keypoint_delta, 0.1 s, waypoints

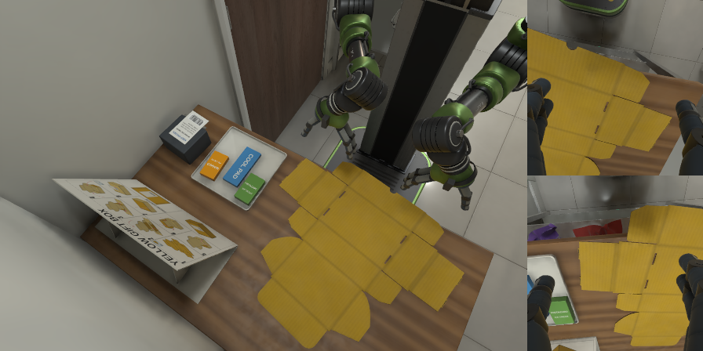R 108 836 537, -3 99 -13, 85 -5 -53, 126, tips 0 -75 146, 12 74 147, -12 74 147. L 364 835 365, 0 100 0, 88 -1 -47, 126, tips 0 75 145, 12 -74 147, -12 -74 147. Base. Camera 979, -8 88 46, 100 9 0

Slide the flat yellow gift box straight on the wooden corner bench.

R501501495501500502500499500 L501502495500500501500499501 B500500500
